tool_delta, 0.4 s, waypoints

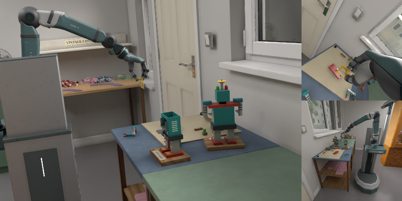R -76 261 1687, 10 100 2, 96 -10 26, 13, tips 15 32 124, 24 60 125, 6 60 125. Base. Camera 557, -2 22 98, 100 8 0

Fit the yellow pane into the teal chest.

R499500500500500500487t501515496i499493498m500492497 B421500499
